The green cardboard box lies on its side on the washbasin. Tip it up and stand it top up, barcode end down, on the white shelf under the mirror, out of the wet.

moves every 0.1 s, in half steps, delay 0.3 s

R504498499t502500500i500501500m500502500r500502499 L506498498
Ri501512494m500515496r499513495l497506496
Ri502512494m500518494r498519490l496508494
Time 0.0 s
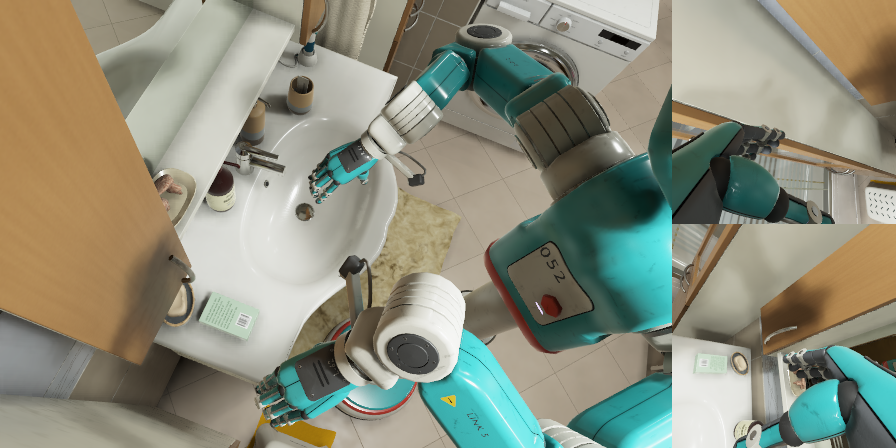C568 R525657325500600500409500458063t510492581i514569582m503570583r492570580l481569568e576633372 L508619255500600500591500542063t510508581i514431582m503430583r492430580l481431568e565604233

Ri502512494m500517493l496508493
Ri502511493m500512494l497506495
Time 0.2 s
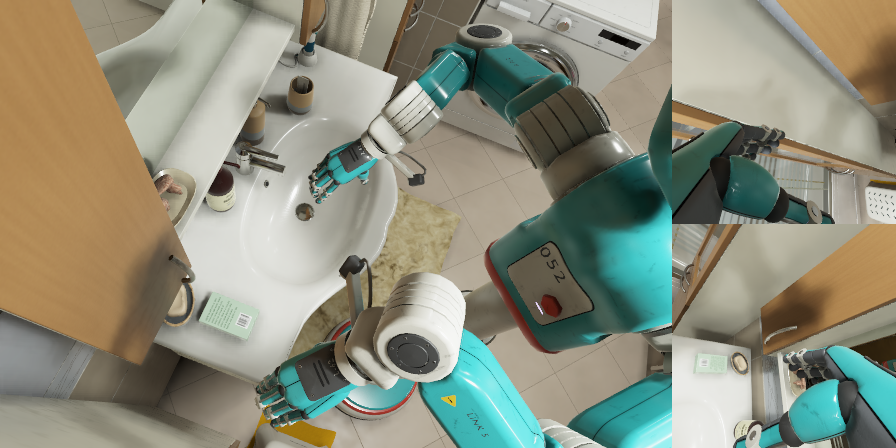C568 R525657325500600500409501458063t511493581i514571581m503573582r492573579l481570567e576633372 L508619255500600500591500542063t510508581i514431582m503430583r492430580l481431568e565604233

Ri501509493 L504500499
hold
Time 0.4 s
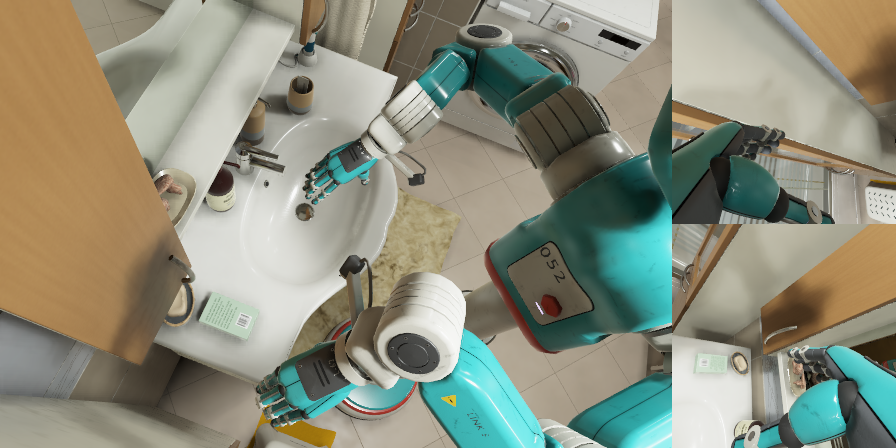C568 R525657325500600500409501458063t512492581i515580577m503587578r490587572l478575563e576633372 L508619255500600500591500542063t510508581i514431582m503430583r492430580l481431568e565604233

hold
hold
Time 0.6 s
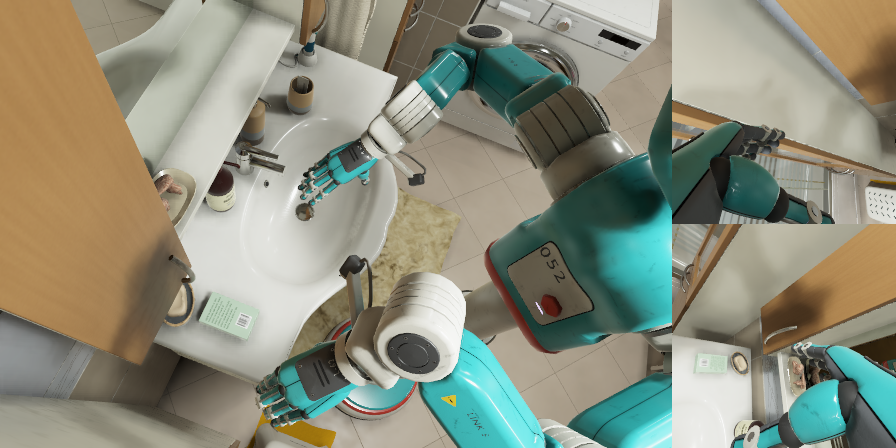C568 R525657325500600500409501458063t512492581i516586573m502593575r490589570l477578561e576633372 L508619255500600500591500542063t510508581i514431582m503430583r492430580l481431568e565604233

hold
hold
hold
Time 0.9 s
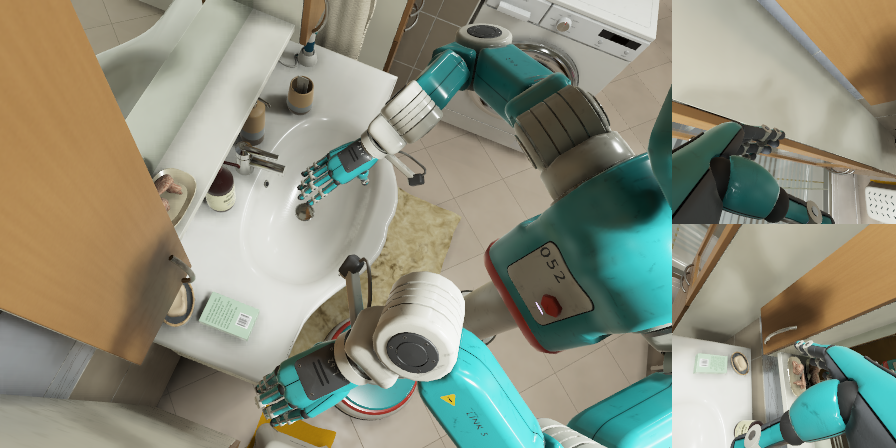C568 R525657325500600500409501458063t512492581i516587572m502594574r490589570l476579560e576633372 L508619255500600500591500542063t510508581i514431582m503430583r492430580l481431568e565604233

R504500499 L505500497
R504506499e496508498 L505506497e498510504
R504512499e496520498 L506512498e497520507
R503518498e495528496 L504520499e496528508
R503524498e495532496 L504526499e497532507
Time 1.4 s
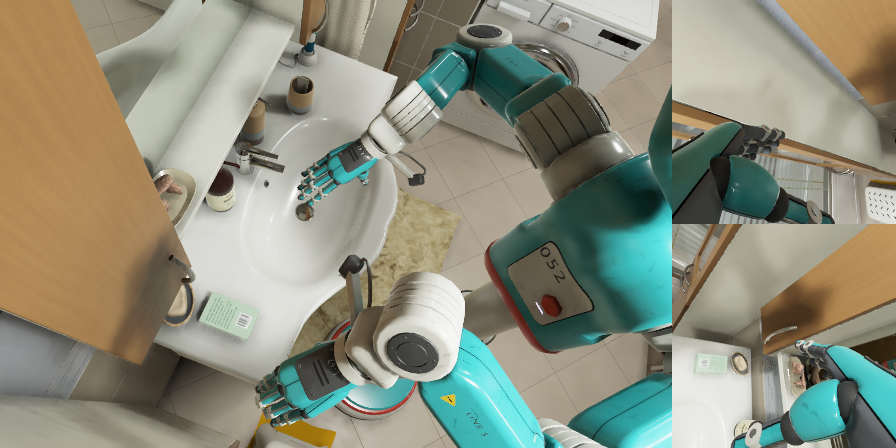C568 R525657325500600500409501458063t512492581i516587572m502594574r490589570l476579560e576634371 L508620255500600499591500542063t510508581i514431582m503430583r492430580l481431568e565605233

R504532499e498536497 L504532499e497538507
R504538499e498542497 L506536498e497544507
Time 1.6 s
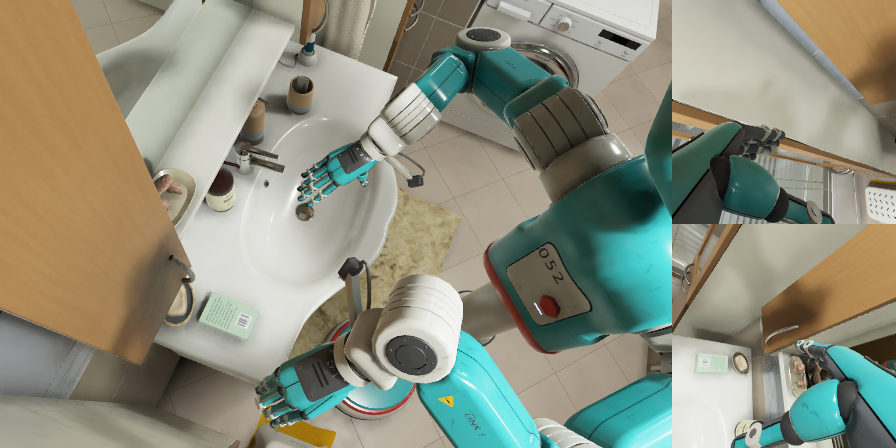C568 R525659325500600500409500458063t512492581i516587572m502594574r490589570l476579560e576637371 L508622255500600500591500542063t510508581i514431582m503430583r492430580l481431568e565608233

R504542499e498546497 L506542498e496548505
R504548499e499550496 L506548498e498552504
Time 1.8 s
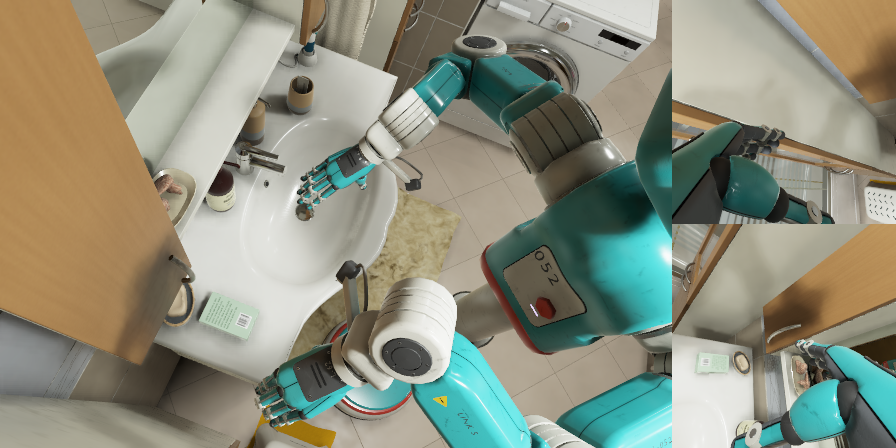C568 R525662324500600500409501458063t512492581i516588572m502594574r490589570l476579560e577641371 L508625255500600500591500542063t510508581i514431582m503430583r492430580l481431568e565612234

R504552499e501554494 L504552499e498554504
R503548498e499556491 L504548499e498552504
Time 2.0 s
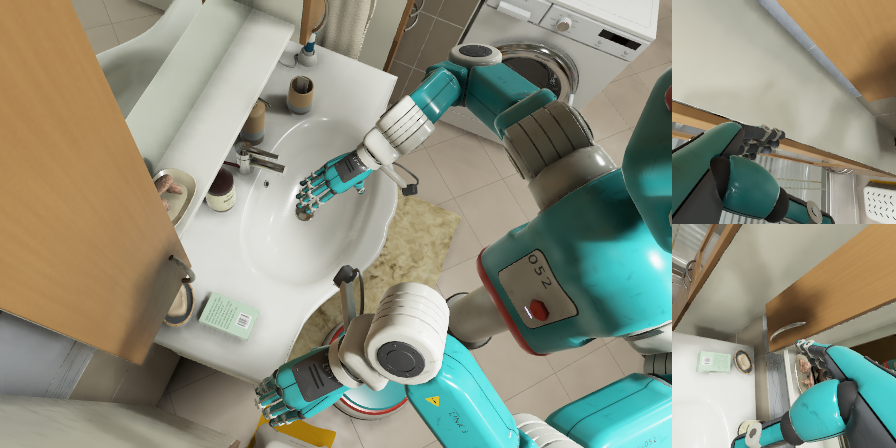C568 R525667325500600500409500458063t512492581i516588571m502594574r490589570l476579560e577646370 L508629255500600500591500542063t510508581i514431582m503430583r492430580l481431568e565618234

R502540499e499554491 L503542498e498546504
R503534501e497550492 L505536497e498540504
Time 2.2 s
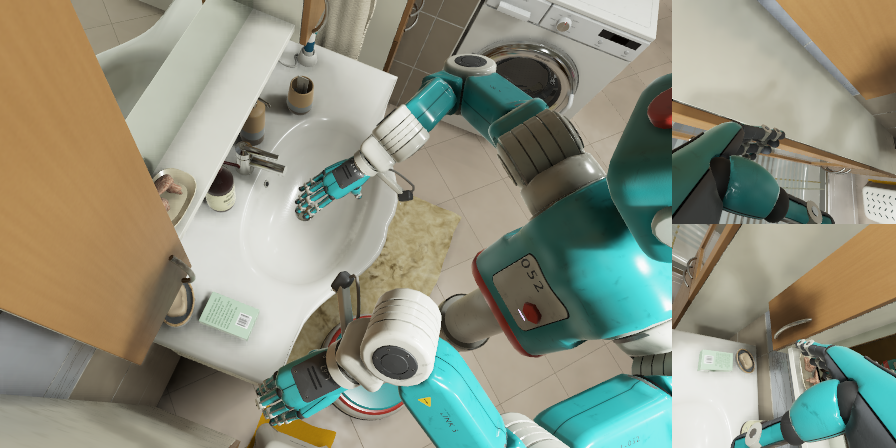C568 R525672325501600500409501458063t512492581i516588571m502594574r490589570l476579560e577652370 L508635255500600499591500542063t510508581i514431582m503430583r492430580l481431568e565624234

R504536499e497548495 L506536498e498542504
R504540499e497550495 L504538499e496544505
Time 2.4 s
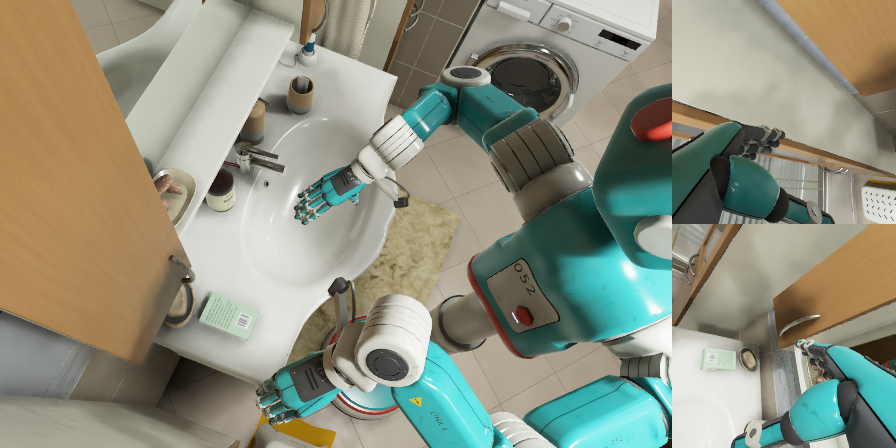C568 R525677324500600500409500458063t512492581i516588571m502594574r490589570l476579560e578658369 L508640255500600500591500542063t510508581i514431582m503430583r492430580l481431568e564629234

R504542499e496552493 L504542499e496546505
R503546498e497554492 L504546499e498550504
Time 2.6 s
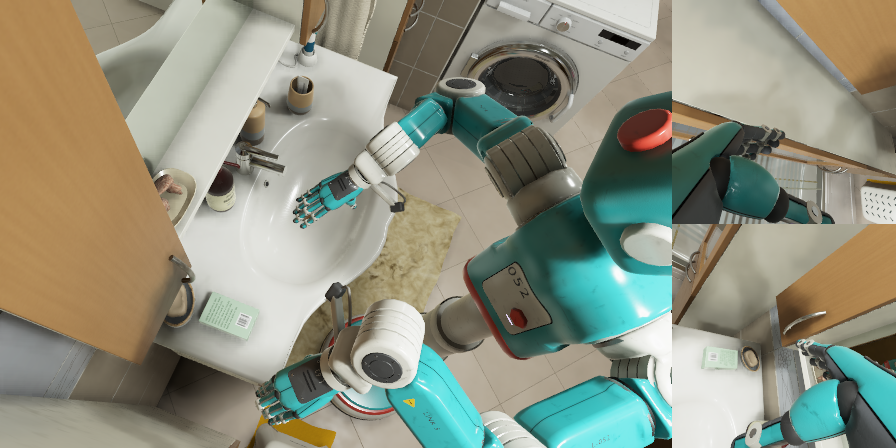C568 R525681325500600500409500458063t512492581i516588571m502594574r490589570l476579560e578663368 L508644255500600500591500542063t510508581i514431582m503430583r492430580l481431568e564633234

R503542498e497550495 L504544499e498548504
R503542501e498546497 L506544498e498546504
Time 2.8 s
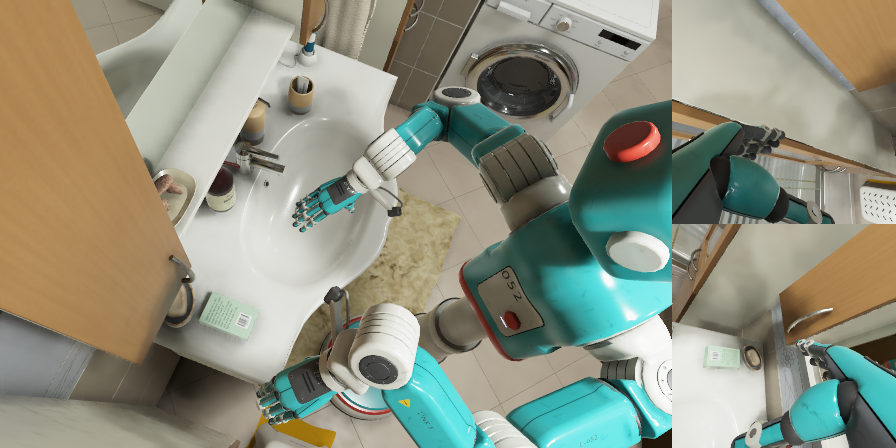C568 R525686325501600500409501458063t512492581i516588571m502594574r490589570l476579560e578669367 L508648255500600500591500542063t510508581i514431582m503430583r492430580l481431568e564638234

R503542501e496544498 L506540498e498544504
R504544499e496544498 L503542498e498544504
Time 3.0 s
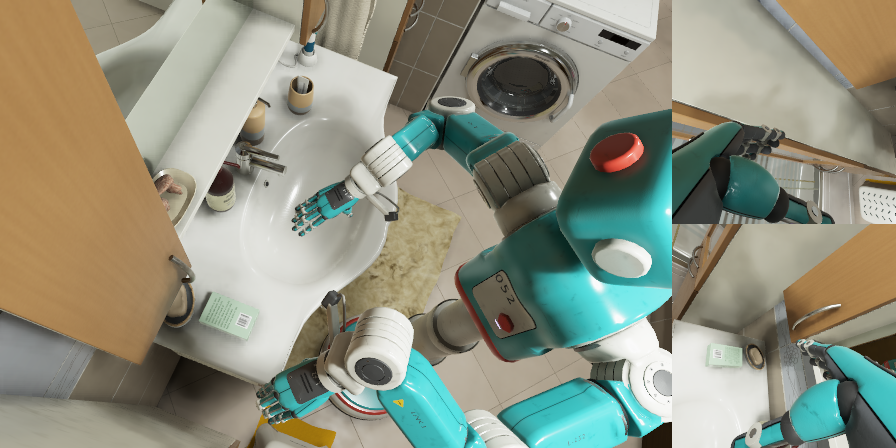C568 R525691324500600500409500458063t512492581i516588571m502594574r490589570l476579560e578674367 L508654255500600500591500542063t510508581i514431582m503430583r492430580l481431568e564644235

R504542499e494542499 L503540498e498544504
R503544498e494542499 L504542499e498546504
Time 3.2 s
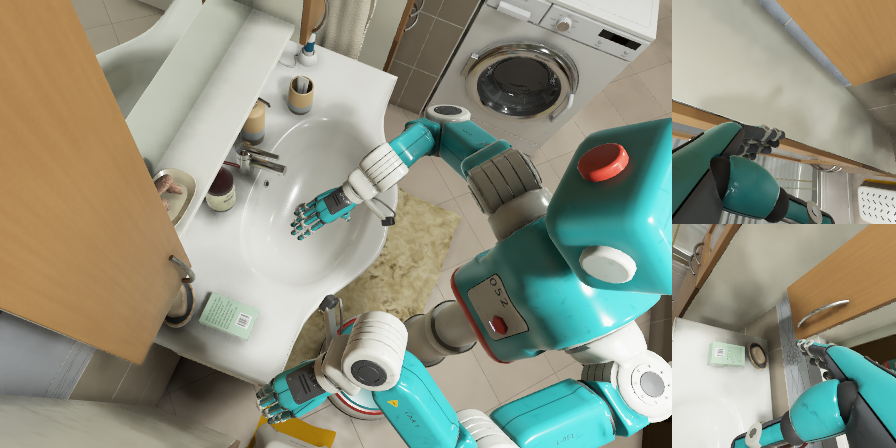C568 R525696325500600500409501458063t512492581i516588571m502594574r490589570l476579560e578679366 L508658255501600500591500542063t510508581i514431582m503430583r492430580l481431568e564649235

R503544498502500499500e493542500 L504542499e498546504
R504542499e493540500 L504542499e498544504
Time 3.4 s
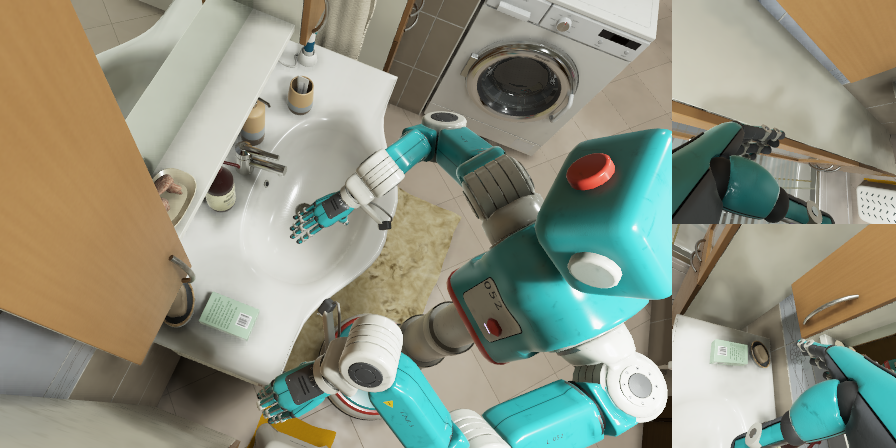C568 R525700325501600500409501458063t512492581i516588571m502594574r490589570l476579560e578684366 L508663255500600499591500542063t510508581i514431582m503430583r492430580l481431568e564654235

R503542501e496542501 L504544499e497546502
R502542499e494542499 L505542497e497546502
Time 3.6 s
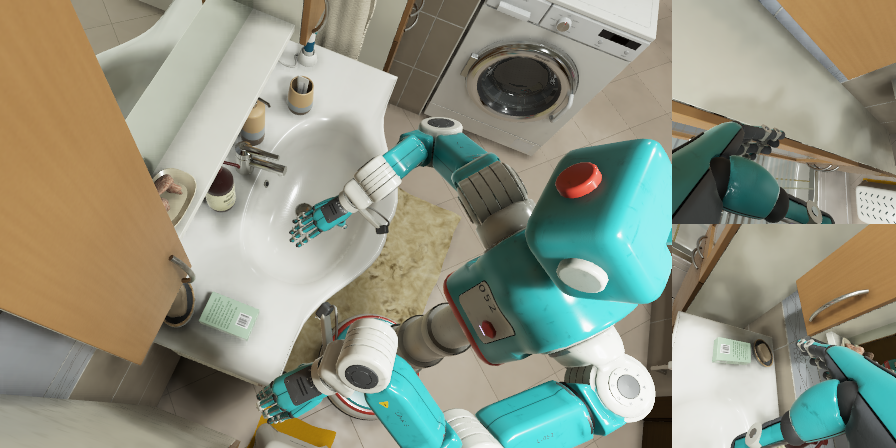C568 R525705324501600500409501458063t512492581i516588571m502594574r490589570l476579560e578689366 L508667255500600500591500542063t510508581i514431582m503430583r492430580l481431568e563659235

R503542498499500498500e494542499 L505538497e498544504
R504544499e496540501 L504542499e498544504
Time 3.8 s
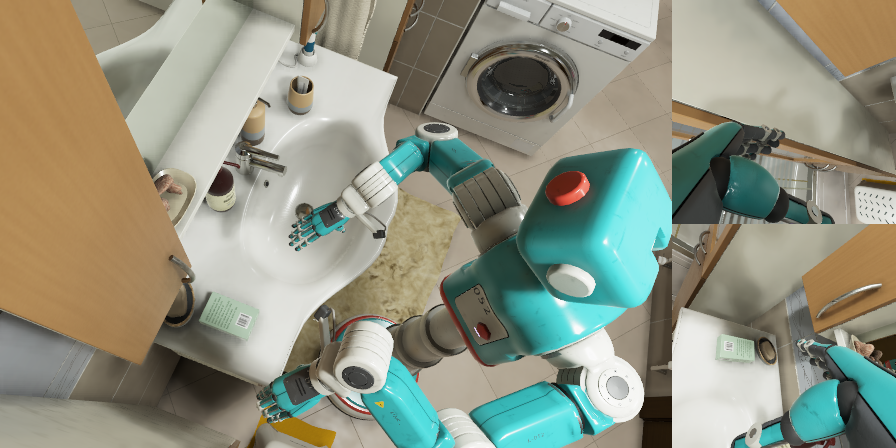C568 R525710325501600501409501458063t512492581i516588571m502594574r490589570l476579560e578693366 L508672255500600500591500542063t510508581i514431582m503430583r492430580l481431568e563664235

R504546499502500499500e497542499 L504546499e497548502
R503540501e494540499 L504538499e497542502
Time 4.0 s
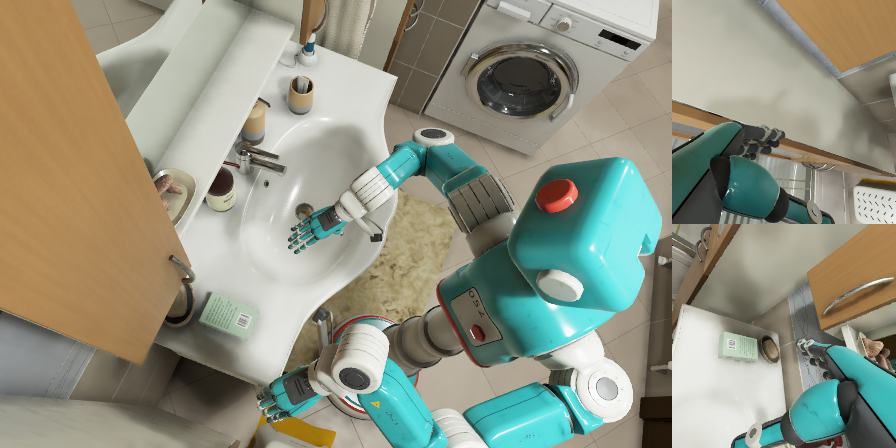C568 R525715325501600501409502458063t512492581i516588571m502594574r490589570l476579560e578698366 L508677255500600499591500542063t510508581i514431582m503430583r492430580l481431568e563668235

R502540499e494540499 L503538498e497542502
R503540498e493540500 L503538498e497542502
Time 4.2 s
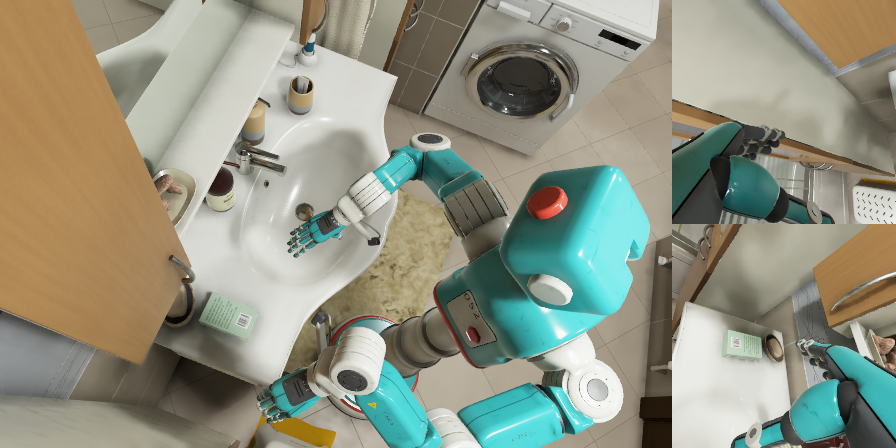C568 R525720325502600501409502458063t512492581i516588571m502594574r490589570l476579560e578702366 L508682255500600499591500542063t510508581i514431582m503430583r492430580l481431568e563674235

R503544498e496542501 L504544499e497548502
R503546501501500497500e494542499 L504544499e498548504
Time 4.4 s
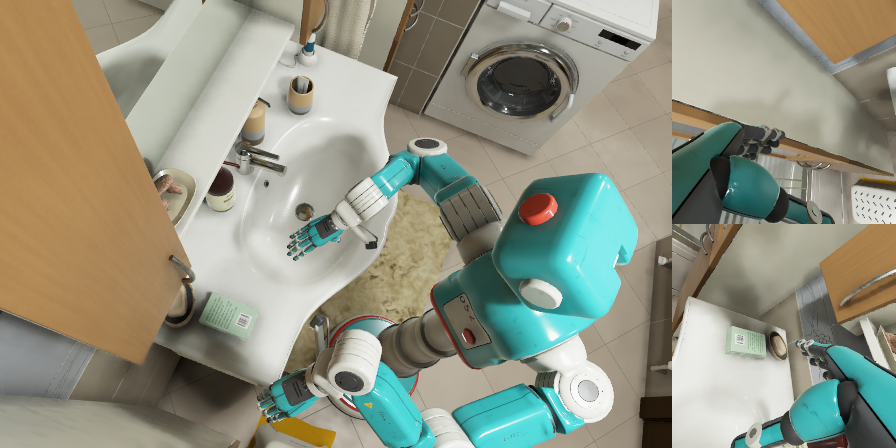C568 R525724325502600501409503458063t512492581i516588571m502594574r490589570l476579560e578707366 L508686255500600500591500542063t510508581i514431582m503430583r492430580l481431568e563678235

R503544501e494542499 L504542499e497546502
R504542499e494542499 L504538499e497542502
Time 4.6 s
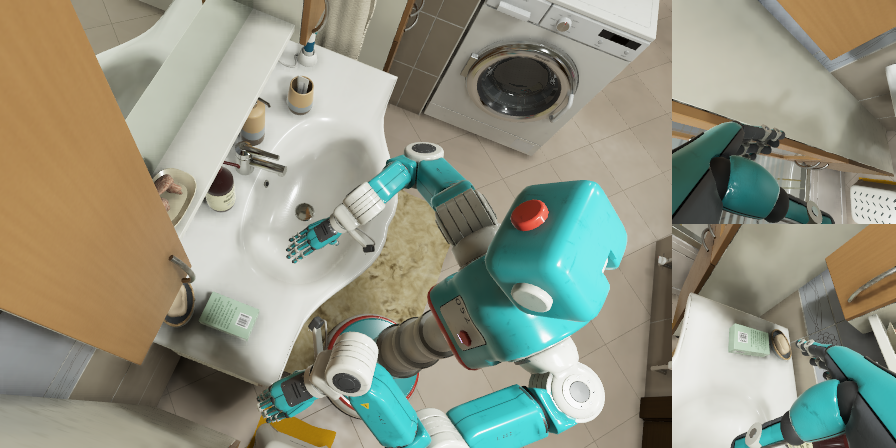C568 R525729324502600501409503458063t512492581i516588571m502594574r490589570l476579560e577711366 L508690255500600499591500542063t510508581i514431582m503430583r492430580l481431568e562683235

R503542498e494542499 L504540499e495544503
R503544498e494542499 L504540499e496546505
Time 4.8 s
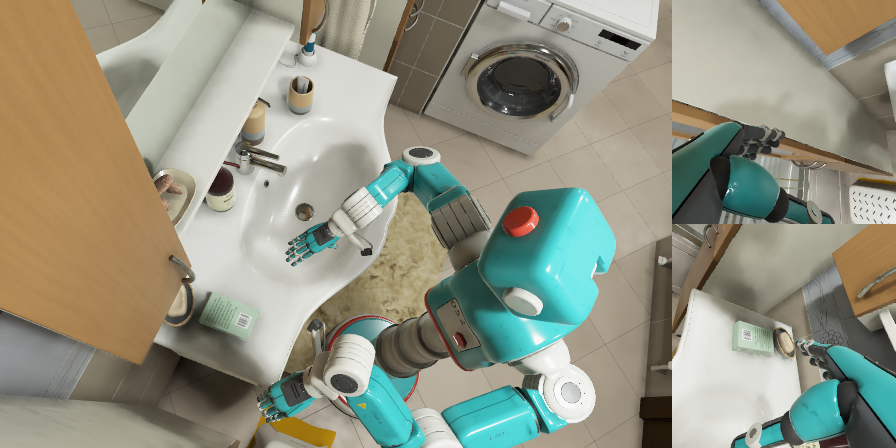C568 R525734325504600502409504458063t512492581i516588571m502594574r490589570l476579560e577716366 L508695255500600500591500542063t510508581i514431582m503430583r492430580l481431568e562688235

R502546499502500499500e494542499 L503542498e495548503
R503544501e494540499 L503542498e497546502
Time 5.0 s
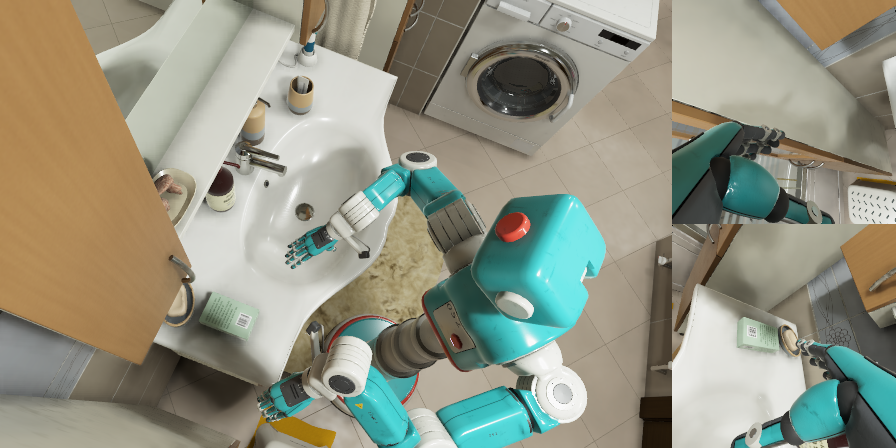C568 R525739325504600502409504458063t512492581i516588571m502594574r490589570l476579560e577720366 L508699255500600500591500542063t510508581i514431582m503430583r492430580l481431568e562693235

R503542501e494540499 L504540499e497544502
R503542498501500497500e493542500 L504540499e495546503
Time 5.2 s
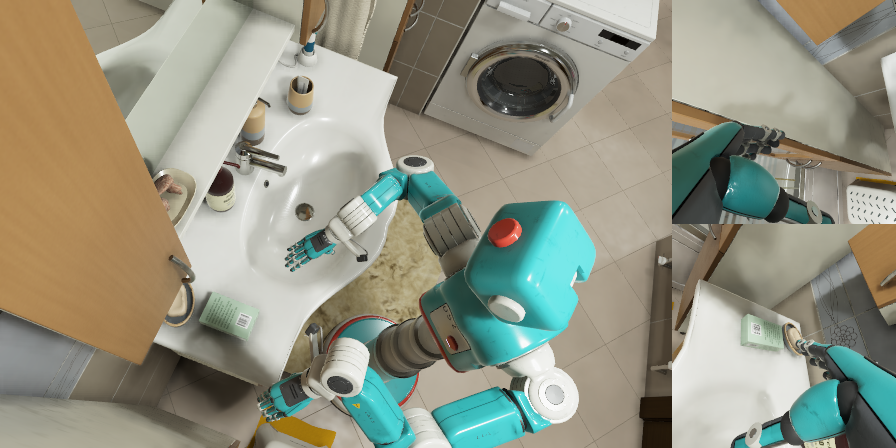C568 R525744324504600502409504458063t512492581i516588571m502594574r490589570l476579560e577725366 L508704255500600500591500542063t510508581i514431582m503430583r492430580l481431568e561698236

R503542498e493540500 L504538499e495546503
R502536499e493538500 L503534498e495542503
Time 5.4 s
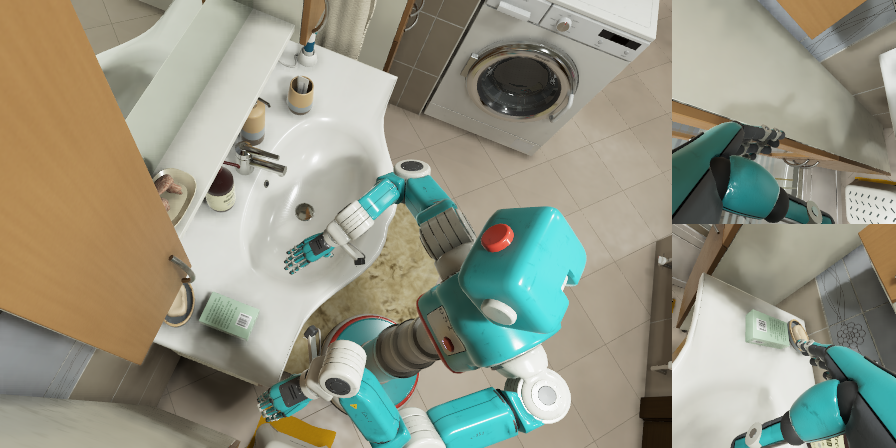C568 R525748325504600502409505458063t512492581i516588571m502594574r490589570l476579560e577729366 L508709255500600500591500542063t510508581i514431582m503430583r492430580l481431568e561703236

R503528501e491534501 L503528498e493536504
R503522501e491526501 L504520499e496528505
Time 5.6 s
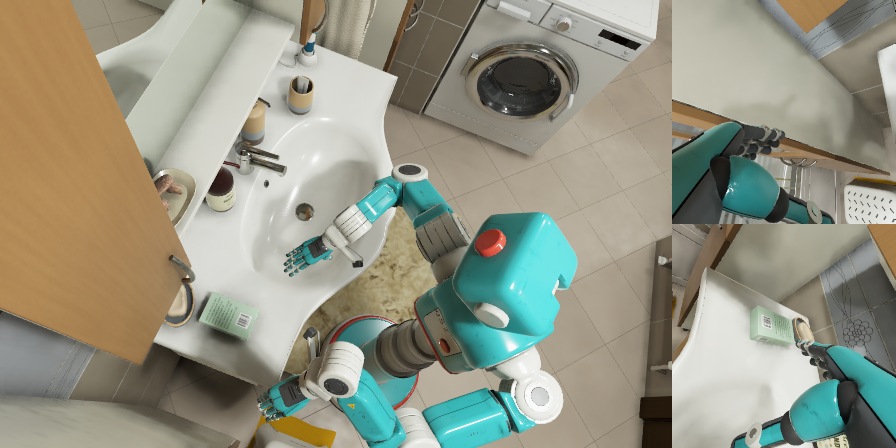C568 R525753324506600502409506458063t512492581i516588571m502594574r490589570l476579560e576734366 L508713255500600499591500542063t510508581i514431582m503430583r492430580l481431568e561708236

R504516499e494516499 L504512499e497518507
R504508499502500499500e496506498 L504506499
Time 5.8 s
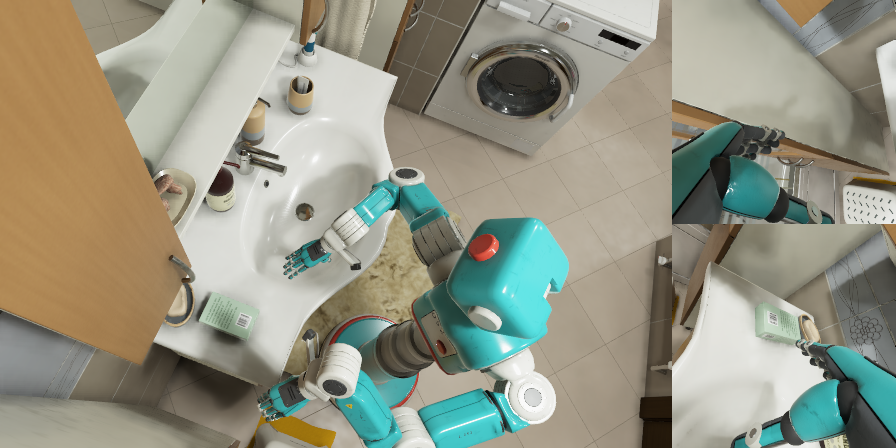C568 R525757324506600502409506458063t512492581i516588571m502594574r490589570l476579560e576738366 L508716255500600500591500542063t510508581i514431582m503430583r492430580l481431568e560712236

Re494500499
R502500499500500500500
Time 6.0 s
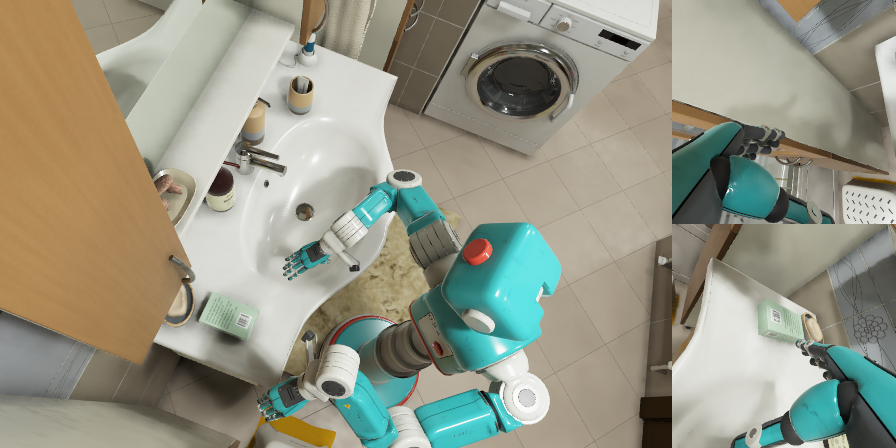C568 R525759324506600502409506458063t512492581i516588571m502594574r490589570l476579560e576740366 L508718255500600499591500542063t510508581i514431582m503430583r492430580l481431568e560714237

hold
hold
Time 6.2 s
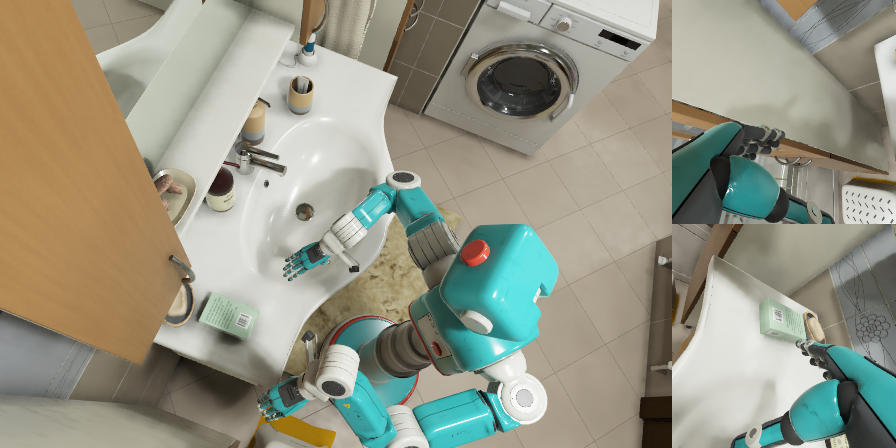C568 R525760324506600503409507458063t512492581i516588571m502594574r490589570l476579560e576740366 L508719255500600499591500542063t510508581i514431582m503430583r492430580l481431568e560715237

R504500499
R496502498498498501500i500502498
R484504494496494501500
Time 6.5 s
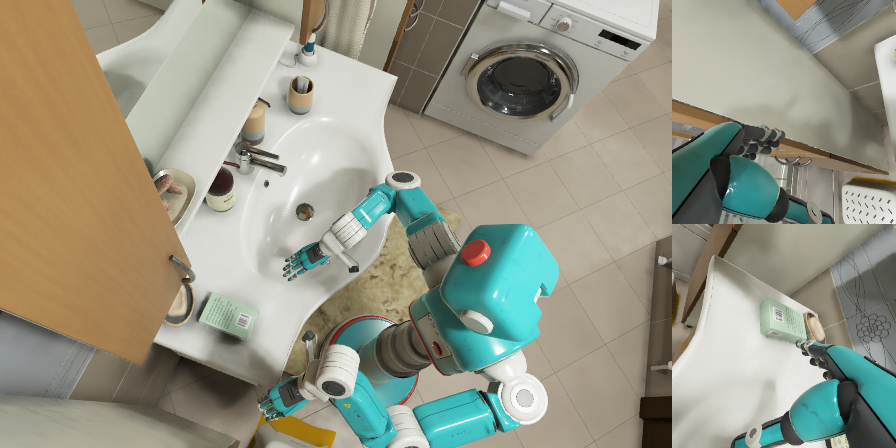C568 R525760324506600503409507458063t512492581i516588571m502594574r490589570l476579560e576740366 L508719255500600499591500542063t510508581i514431582m503430583r492430580l481431568e560715237

R469506489490488499500
R453508483486482500500
R441512479486476500500
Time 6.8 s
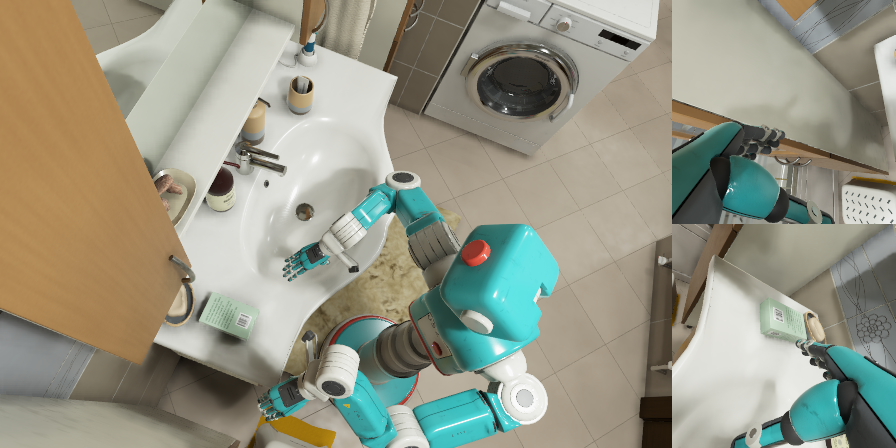C568 R524760324506600502410506457063t512492581i516588571m502594574r490589570l476579560e574740366 L509719255500600499591500542063t510508581i514431582m503430583r492430580l481431568e560715237

R437514477487472502500
R438514479488470503500
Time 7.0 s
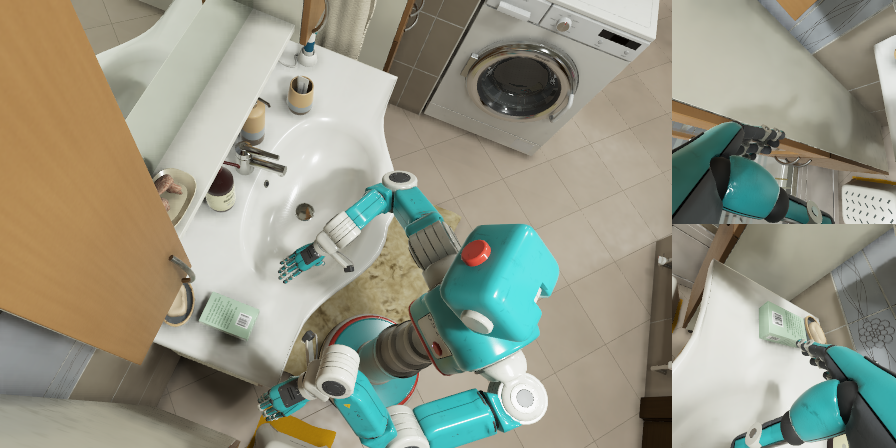C568 R519761323507600498412505452063t512492581i516589571m502594574r490589570l476579560e570739366 L508719255500600499591500542063t510508581i514431582m503430583r492430580l481431568e560715237

R442512478491468504500
R447514478494468506500
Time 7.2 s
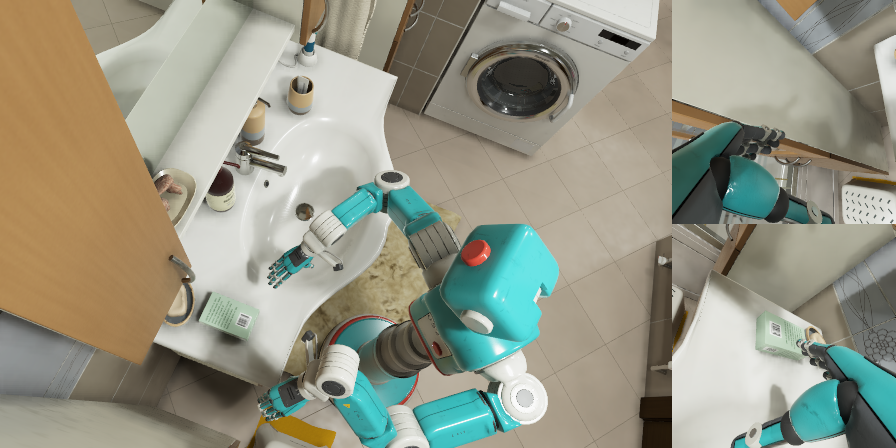C568 R512763320507600493417502444063t512492581i516589570m502594574r490589570l476579560e564738365 L508719255500600499591500542063t510508581i514431582m503430583r492430580l481431568e560715237

R451516477498468508500
R456516477501468509500
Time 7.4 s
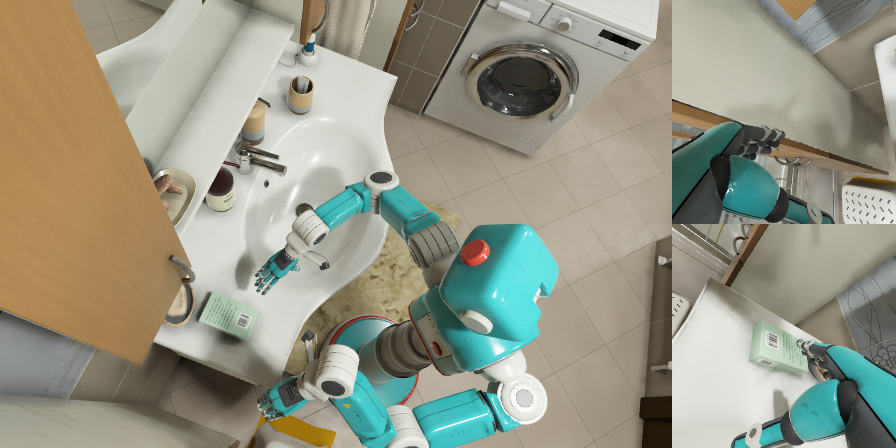C568 R505764318507599490424499435063t512492581i516589570m502594574r490589570l476579560e558737363 L508719255500600499591500542063t510508581i514431582m503430583r492430580l481431568e560715237

R458518473505468511500
R460522469509470513500
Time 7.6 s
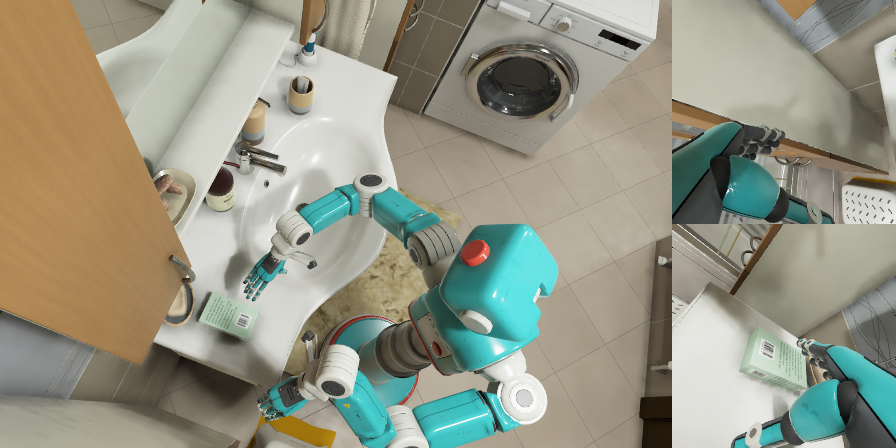C568 R499766316506599489433496426063t512492581i516589570m502594574r490589570l476579560e553738359 L508719255500600499591500542063t510508581i514431582m503430583r492430580l481431568e560715237

R462524465511472512500
R465526466511476512500
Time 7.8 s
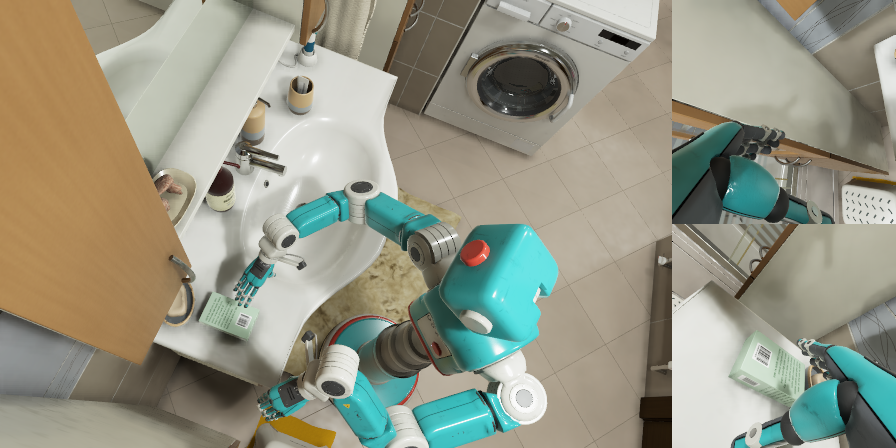C568 R494768313504599490442495419063t512492581i516589570m502594574r490589570l476579560e548739354 L508719255500600499591500542063t510508581i514431582m503430583r492430580l481431568e560715237

R467526469511480512500
R475522473509486511500
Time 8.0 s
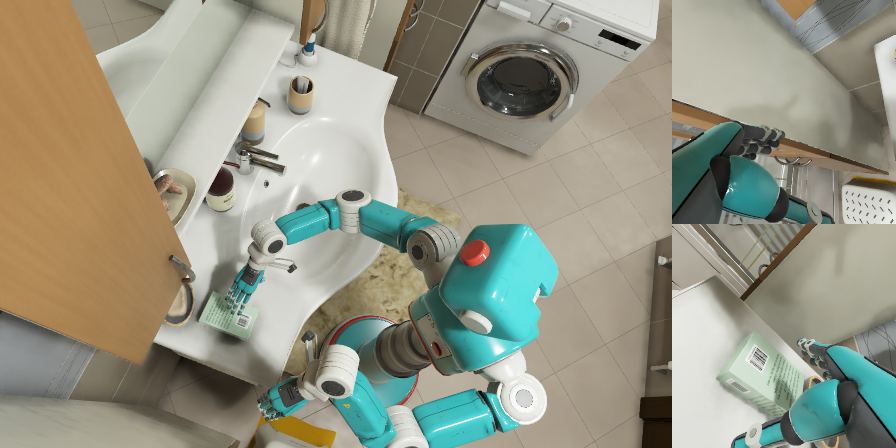C568 R490771310500600494452495413063t512492581i516589570m502594574r490589570l476579560e544740348 L508719255500600499591500542063t510508581i514431582m503430583r492430580l481431568e560715237

R486516478507490507500
R494508487
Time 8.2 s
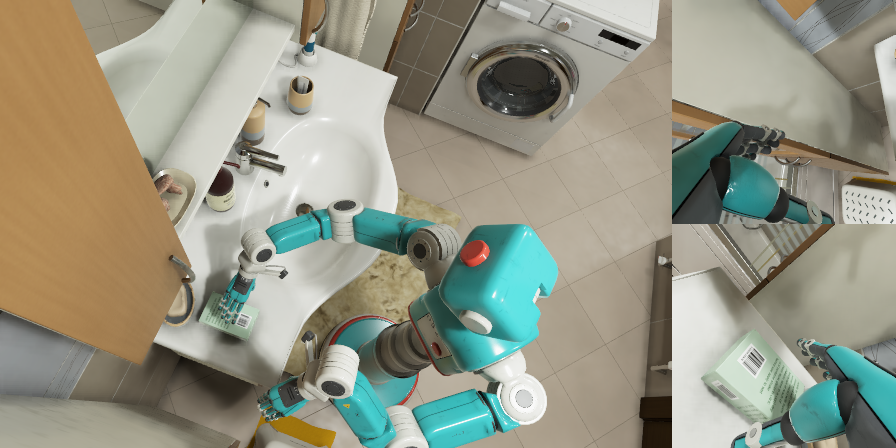C568 R485774306497600498460497409063t512492581i516589570m502594574r490589570l476579560e540740342 L508719255500600499591500542063t510508581i514431582m503430583r492430580l481431568e560715237

hold
R504500499501500502500
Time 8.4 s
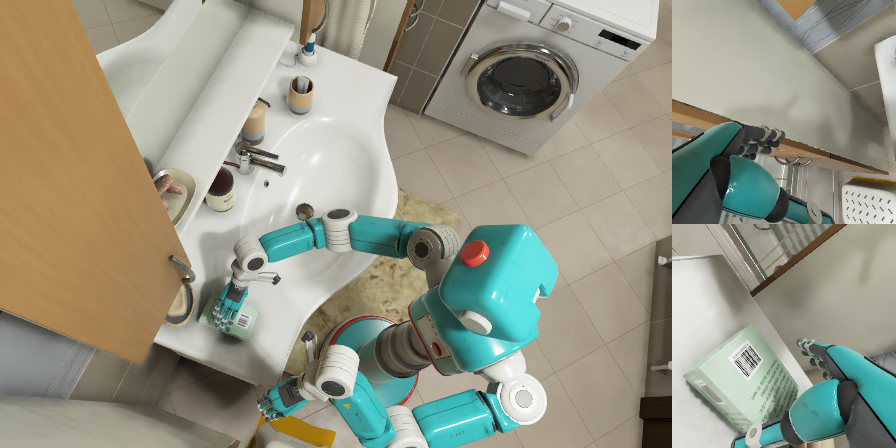C568 R482776304493600501464498407063t512492581i516589570m502594574r490589570l476579560e538739338 L508719255500600499591500542063t510508581i514431582m503430583r492430580l481431568e560715237

hold
hold
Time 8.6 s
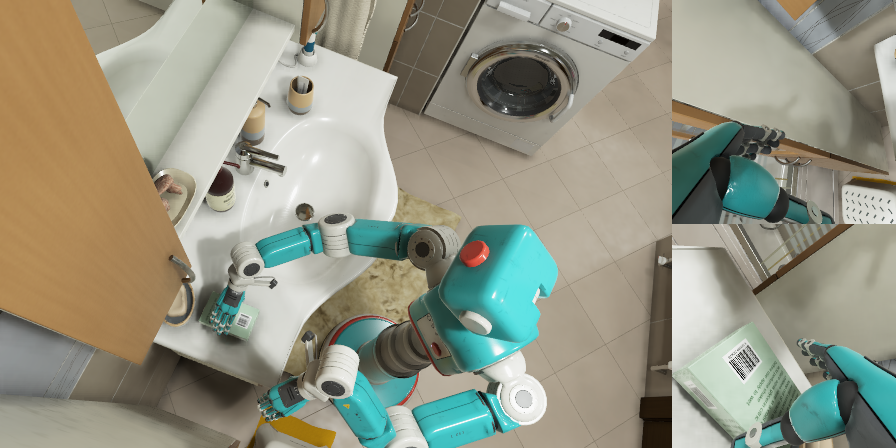C568 R481777303493600502466499406063t512492581i516589570m502594574r490589570l476579560e538739337 L508719255500600499591500542063t510508581i514431582m503430583r492430580l481431568e560715237

hold
hold
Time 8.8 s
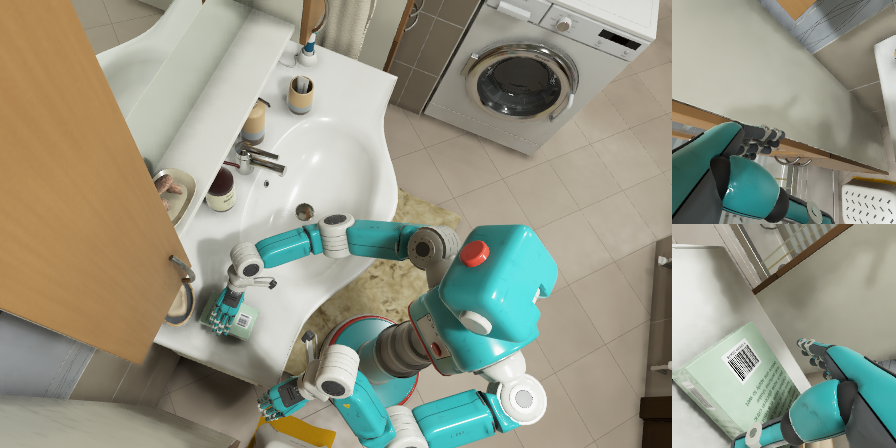C568 R481777303492600502466499406063t512492581i516589570m502594574r490589570l476579560e538739337 L508719255500600499591500542063t510508581i514431582m503430583r492430580l481431568e560715237

R507496500
hold
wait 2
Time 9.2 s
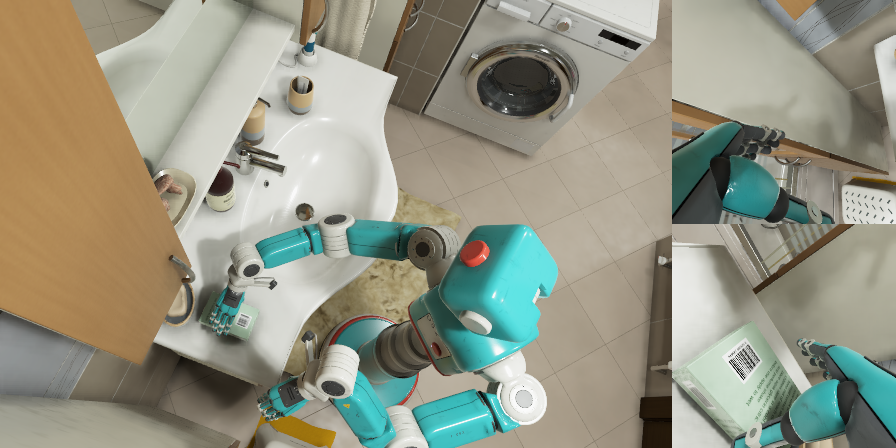C568 R481777303492600502466499406063t512492581i516589570m502594574r490589570l476579560e538739338 L508719255500600499591500542063t510508581i514431582m503430583r492430580l481431568e560715237

R504506499
R506514498
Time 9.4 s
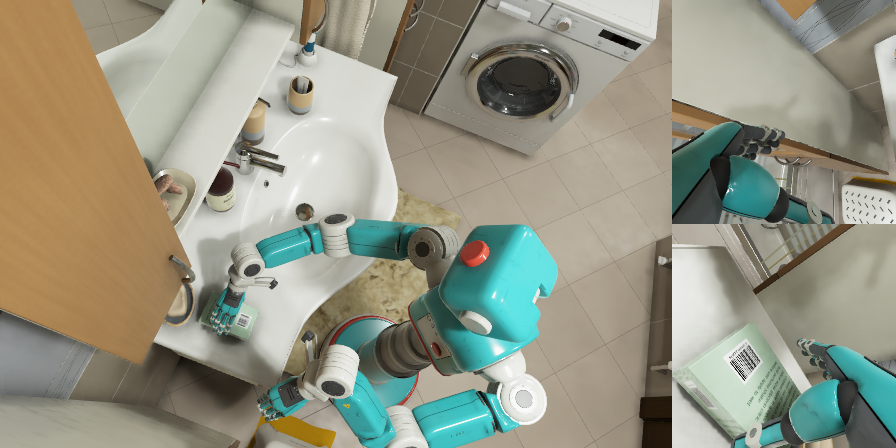C568 R482777303492600502466499406063t512492581i516589570m502594574r490589570l476579560e538739338 L508719255500600499591500542063t510508581i514431582m503430583r492430580l481431568e560715237

R506522498
R505526497500502500500
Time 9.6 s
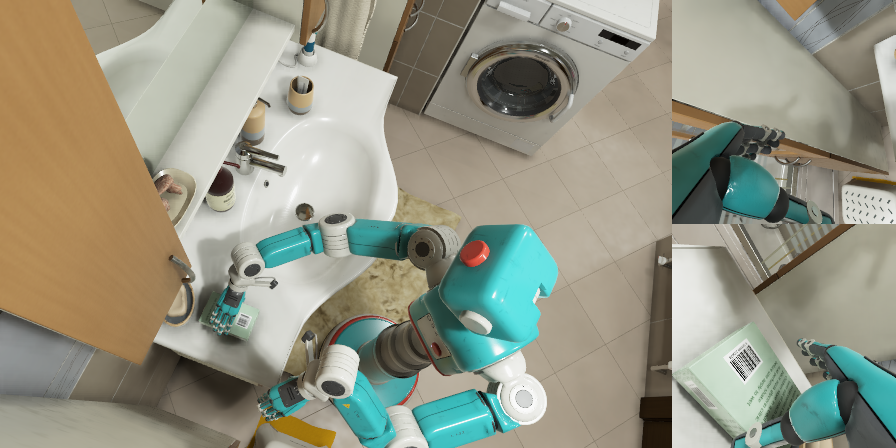C568 R482777303492600502466499406063t512492581i516589570m502594574r490589570l476579560e538740338 L508719255500600499591500542063t510508581i514431582m503430583r492430580l481431568e560715237

R503522498
R504516499
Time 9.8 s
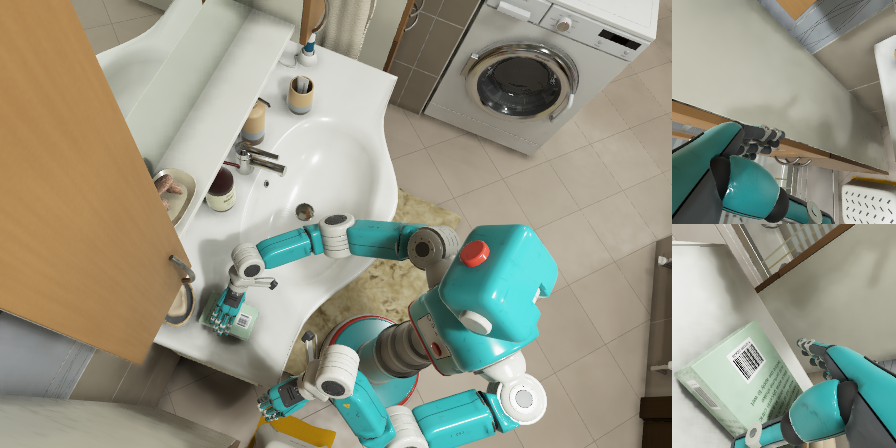C568 R482780303492600502466499406063t512492581i516589570m502594574r490589570l476579560e539740337 L508719255500600499591500542063t510508581i514431582m503430583r492430580l481431568e560715237

R504508499500500500500
R506502498
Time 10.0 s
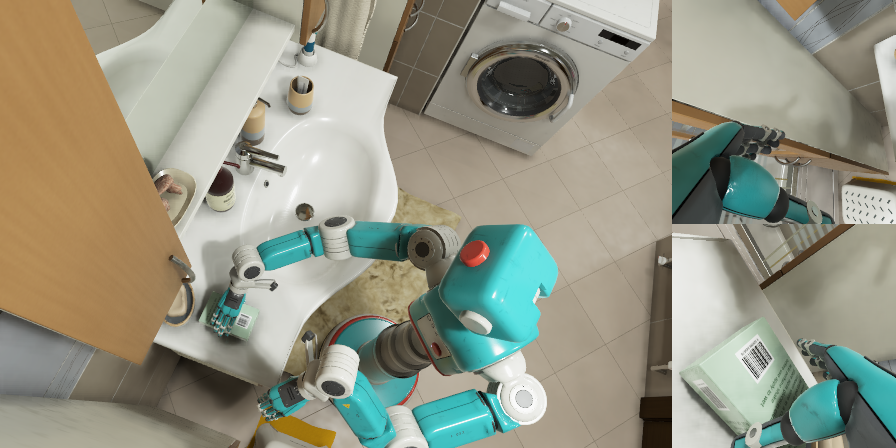C568 R482783302492600502465499406063t512492581i516589570m502594574r490589570l476579560e539741336 L508719255500600499591500542063t510508581i514431582m503430583r492430580l481431568e560715237

hold
hold
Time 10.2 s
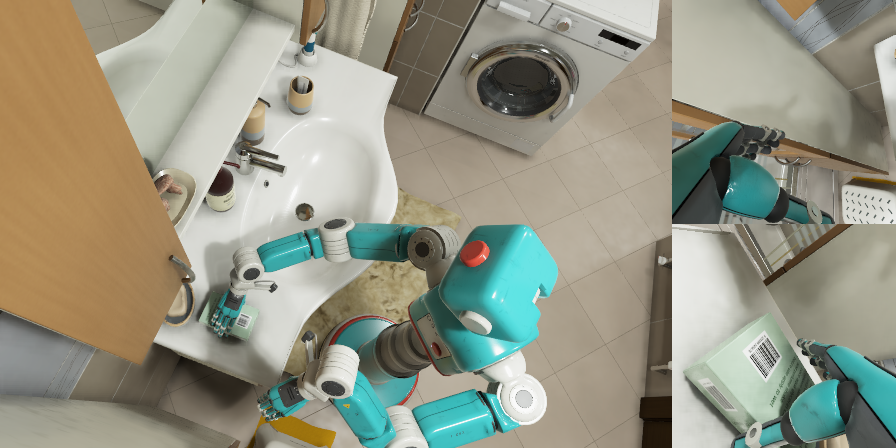C568 R482784302492600502465499406063t512492581i516589570m502594574r490589570l476579560e539741335 L508719255500600499591500542063t510508581i514431582m503430583r492430580l481431568e560715237

hold
hold
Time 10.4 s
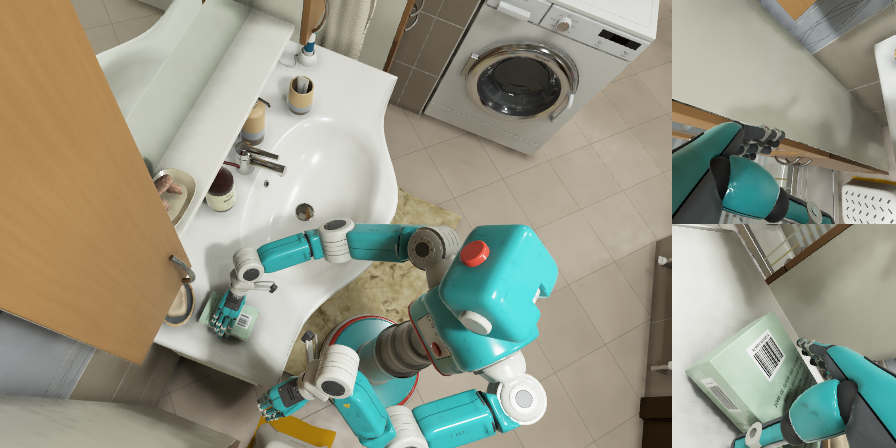C568 R482785302493600502465499406063t512492581i516589570m502594574r490589570l476579560e539741335 L508719255500600499591500542063t510508581i514431582m503430583r492430580l481431568e560715237

Rt500505501i499493506m500492505r501492506
Rt499507502i498494505m500491506
Rt498510502i499492506m500491506r501492505
Rt498506501i500492505m499491504r499491505
Rt497503500i502492505m498491504r497491504
